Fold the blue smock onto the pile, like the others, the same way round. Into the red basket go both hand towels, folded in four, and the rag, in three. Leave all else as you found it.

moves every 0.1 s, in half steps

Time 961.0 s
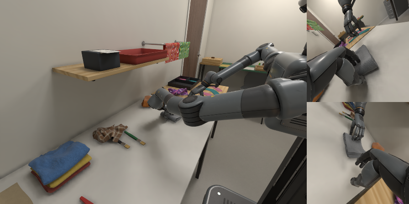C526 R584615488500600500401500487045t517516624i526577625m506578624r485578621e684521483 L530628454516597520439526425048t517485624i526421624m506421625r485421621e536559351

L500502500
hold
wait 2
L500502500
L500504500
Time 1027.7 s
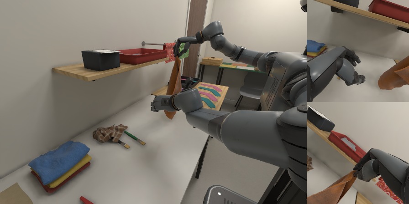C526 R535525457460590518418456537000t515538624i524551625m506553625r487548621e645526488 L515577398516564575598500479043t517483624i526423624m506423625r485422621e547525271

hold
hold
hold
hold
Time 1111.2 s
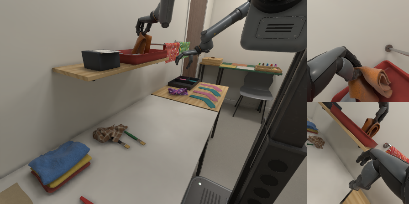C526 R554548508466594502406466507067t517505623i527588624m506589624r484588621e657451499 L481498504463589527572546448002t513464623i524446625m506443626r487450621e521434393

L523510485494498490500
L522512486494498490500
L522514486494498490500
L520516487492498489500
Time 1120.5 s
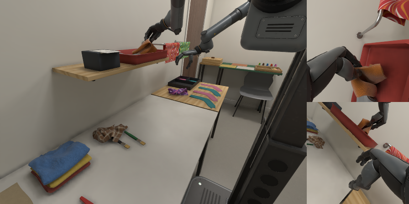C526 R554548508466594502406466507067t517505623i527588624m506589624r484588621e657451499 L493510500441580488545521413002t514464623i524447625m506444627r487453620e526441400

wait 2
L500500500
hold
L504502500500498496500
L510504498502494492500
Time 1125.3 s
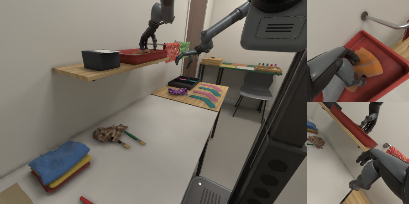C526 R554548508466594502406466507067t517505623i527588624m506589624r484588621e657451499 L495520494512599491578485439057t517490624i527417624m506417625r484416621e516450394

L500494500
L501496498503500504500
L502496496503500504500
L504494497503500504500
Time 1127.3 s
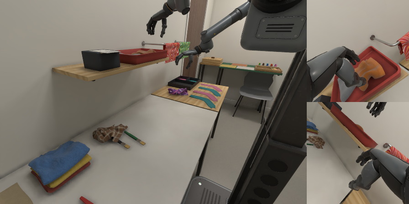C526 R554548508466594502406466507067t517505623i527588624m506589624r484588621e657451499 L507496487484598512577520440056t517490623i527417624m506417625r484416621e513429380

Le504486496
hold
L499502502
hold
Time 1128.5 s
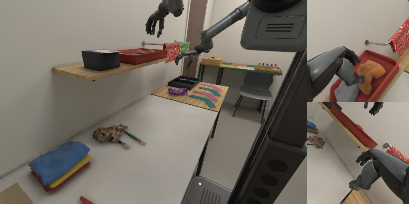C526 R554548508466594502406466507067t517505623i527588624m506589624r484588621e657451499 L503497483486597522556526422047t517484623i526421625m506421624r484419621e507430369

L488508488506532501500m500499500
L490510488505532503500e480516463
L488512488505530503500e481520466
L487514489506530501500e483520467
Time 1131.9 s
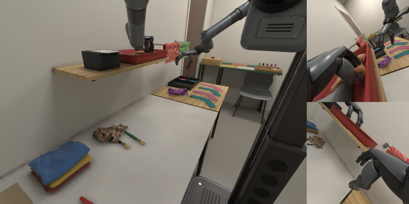C526 R554548508466594502406466507067t517505623i527588624m506589624r484588621e657451499 L495526476516589542470545416031t517478623i526431625m506430624r486432621e495461358

L500504500t500497500i500505500m500505500r501506500
Lt500497500i500505500m500505500r501506499
L500502500t500496500i500505500m500505500r501507499
Li500505500m500505500r501506499
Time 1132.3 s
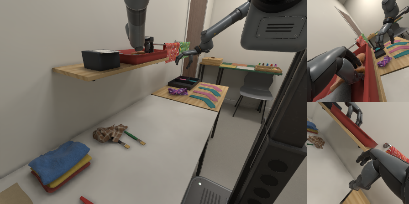C526 R554548508466594503406466507067t517505623i527588624m506589624r484588621e657451499 L495527476516589543470545416023t517476623i525436625m506435625r486438621e495461358

L500502500t500496500i500505500m500505500r500506500
Lt500495500i500505500m500506500r500505500
L500504500i499506500m500506500r501506500
Lt499495500i499506500m500506499r501507499
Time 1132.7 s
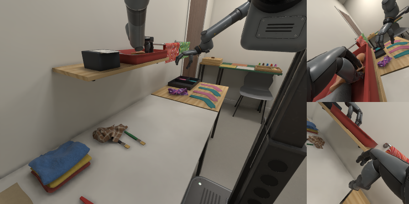C526 R554548508466594503406466507067t517505623i527588624m506589624r484588621e657451499 L495527477516589543470546416015t517472624i524442625m506440625r487443622e495461358

L500502500500500500500t499495500i499506500m500507499r501507499
L500502500t500494500i499507499m500507499r501507499
L500504500t500493499i499508498m500507499
L500504500t500497499m500507499r500505499
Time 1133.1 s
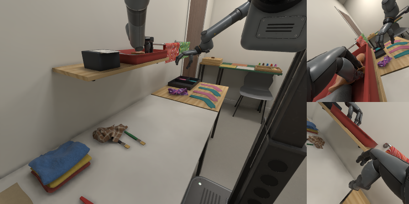C526 R554548508466594502406466507067t517505623i527588624m506589624r484588621e657451499 L495527477516589543470546416008t517471624i524447625m506445626r487449622e495461358

Lt500495499i500504499m500503499
Lt502479494i499511496m500507496
Lt504464486i498519491m500510494
Lt506455477i498526487m500514492r501508496
Lm500515492
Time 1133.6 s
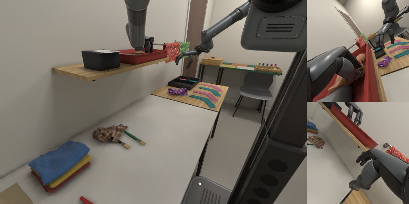C526 R554548508466594503406466507067t517505623i527588624m506589624r484588621e657451499 L495527477516589543470546416004t517468624i524448625m506445626r487450622e495461358

Lt506457477
Lt506457477i498527486m500516492
Lt506456477
hold
hold
Li498528485m500517491
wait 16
L498496499
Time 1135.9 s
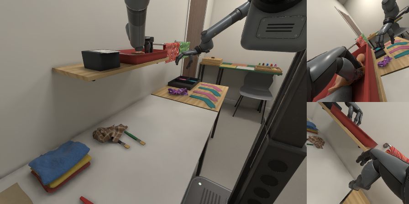C526 R554548508466594503406466507067t517505623i527588624m506589624r484588621e657451499 L495527477516589543470546416003t517467624i524448625m506446626r487452621e495461358

L496486503
L496474504t506456477
L494462508
L493456510501498503500
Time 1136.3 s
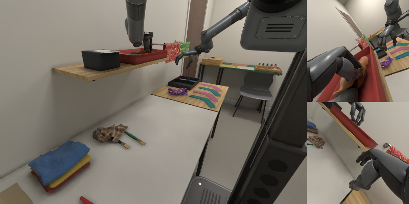C526 R554548508466594502406466507067t517505623i527588624m506589624r484588621e657451499 L494520478516589543470546416003t517467624i524449625m506446626r488454620e495458358

L495458511500494504500
L496458513500492504500
L495460515501490507500
L496462518501488507500
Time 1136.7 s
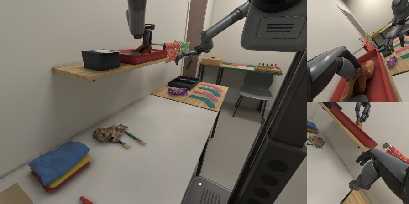C526 R554548508466594502406466507067t517505623i527588624m506589624r484588621e657451499 L493512481509589544474545414003t517467624i524449625m506446626r488454620e496452359

L495462520501488507500
L495462520501488507500
L495464520500486509500
L494464522502484510500
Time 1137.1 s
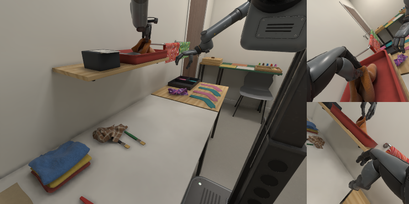C526 R554548508466594502406466507067t517505623i527588624m506589624r484588621e657451499 L491504486499590545480544412003t516467624i524449625m506446626r488454620e497447360

L495464524502484510500
L495466524500484509500
L494466526502484510500
L494468526503484508500
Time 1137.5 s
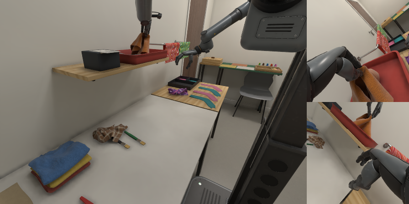C526 R554548508466594503406466507067t517505623i527588624m506589624r484588621e657451499 L489497491488589545487544411003t516467624i524449625m506446626r488454620e499443362

L494468526503484508500
L495468529500484509500
L495468529500484509500
L496468527503484508500
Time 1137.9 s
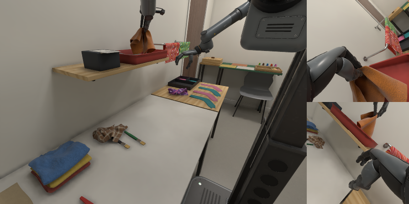C526 R554548508466594503406466507067t517505623i527588624m506589624r484588621e657451499 L487490497478587544495544410003t516467624i524449625m506446626r488454620e502439367

L496468527503484508500
L495468529502486505500
L493468528502486505500
L497476523502488505500
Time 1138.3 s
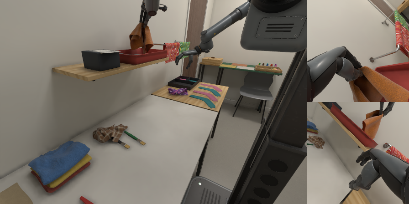C526 R554548508466594503406466507067t517505623i527588624m506589624r484588621e657451499 L486483503470585542503545411003t516467624i524449625m506446626r488454620e506436373

L499484515500492504500
L498490508501496503500
L499496502
hold
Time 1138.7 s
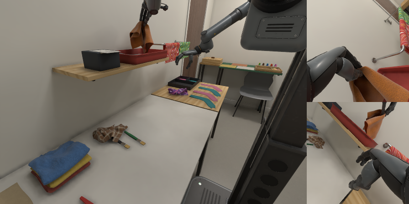C526 R554548508466594502406466507067t517505623i527588624m506589624r484588621e657451499 L486482505467585542505546411003t515467624i524449625m506446626r488454620e507435375

hold
hold
hold
hold
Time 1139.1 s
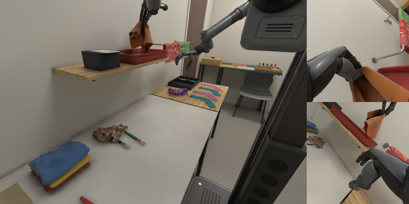C526 R554548508466594502406466507067t517505623i527588624m506589624r484588621e657451499 L486482505467585542505546411003t515467624i524449625m506446626r488454620e507435375

hold
hold
hold
hold
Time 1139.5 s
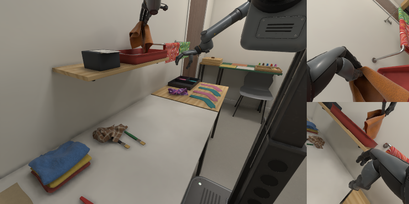C526 R554548508466594502406466507067t517505623i527588624m506589624r484588621e657451499 L486482505467585542505546411003t515467624i524449625m506446626r488454620e507435375

hold
hold
hold
hold
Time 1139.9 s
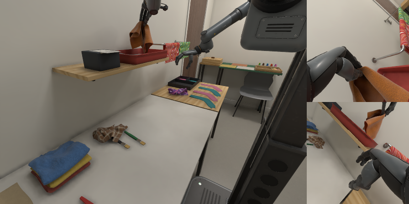C526 R554548508466594502406466507067t517505623i527588624m506589624r484588621e657451499 L486482505467585542505546411003t515467624i524449625m506446626r488454620e507435375

hold
hold
hold
hold
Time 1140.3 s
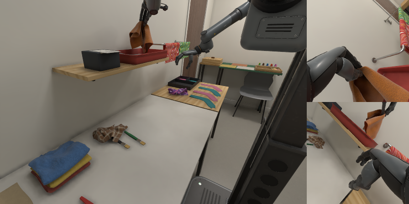C526 R554548508466594502406466507067t517505623i527588624m506589624r484588621e657451499 L486482505467585542505546411003t515467624i524449625m506446626r488454620e507435375

hold
hold
hold
hold
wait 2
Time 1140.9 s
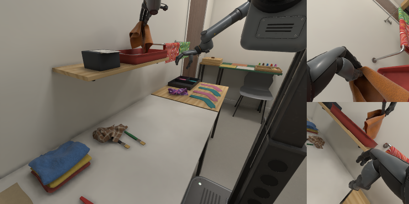C526 R554548508466594502406466507067t517505623i527588624m506589624r484588621e657451499 L486482505467585542505546411003t515467624i524449625m506446626r488454620e507435375

hold
hold
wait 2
L502486496499498497500
L504470493496498494500
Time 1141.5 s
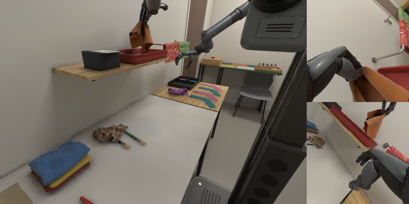C526 R554548508466594502406466507067t517505623i527588624m506589624r484588621e657451499 L486481505468585541506545411003t515467624i524449625m506446626r488454620e508434375

L507454486495500493500
L511448477494500490500
L517450466495498488500
L519458456495496487500
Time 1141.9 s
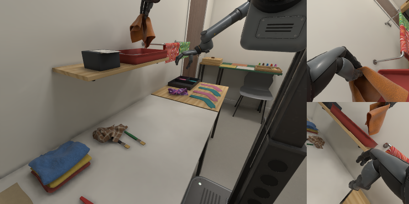C526 R554548508466594502406466507067t517505623i527588624m506589624r484588621e657451499 L488471500474589538509542409003t515467624i524449625m506446626r488454620e516419373

L521472448495494488500e542436469
L521482444494492490500
L522488442495492493500
L525492441495494493500
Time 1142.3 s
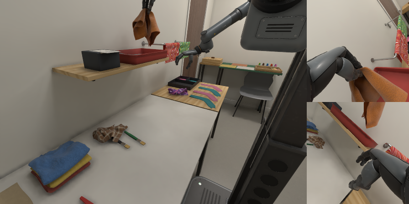C526 R554548508466594502406466507067t517505623i527588624m506589624r484588621e657451499 L493467488479592534517538409003t515467624i524449625m506446626r488454620e522408364

L523494440495494491500
L520496441495494491500
L517502439495494491500e507482450
L515506438495494491500e494494444
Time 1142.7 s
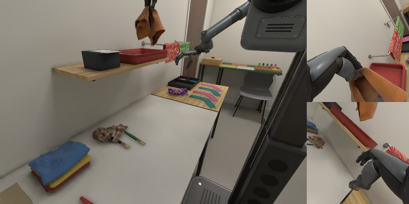C526 R554548508466594502406466507067t517505623i527588624m506589624r484588621e657451499 L498466475483594531523534409003t515468624i524450625m506446626r488454620e523403353

L512512439495494493500e488502443
L509516442495494493500e492504449
L506516452495494493500e490508457
L505512467496496494500t508455476e487512467
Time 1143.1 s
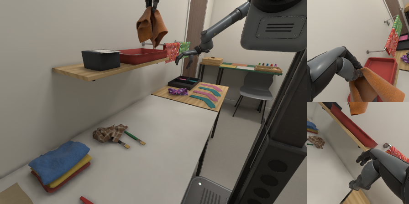C526 R554548508466594502406466507067t517505623i527588624m506589624r484588621e657451499 L500469463487595527529530409003t515468624i524450625m506446626r488454620e520405341

L503506484
hold
hold
hold
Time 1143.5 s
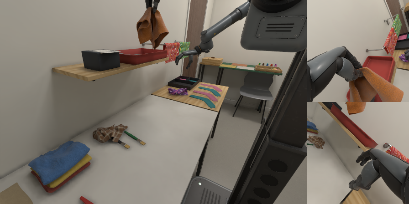C526 R554548508466594502406466507067t517505623i527588624m506589624r484588621e657451499 L500469461488596527530529409003t515468624i524450625m506446626r488454620e519406339

hold
hold
B496500500
B485500500
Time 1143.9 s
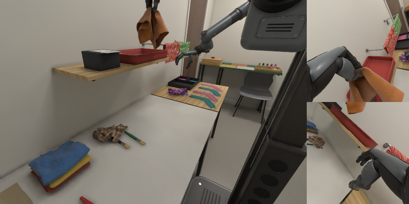C526 R554549508466594502406466507067t517505623i527588624m506589624r484588621e658451498 L500470461488596527530529409003t515468624i524450625m506446626r488454620e520406339

B469500500
B455500500
B447500500
B445500500
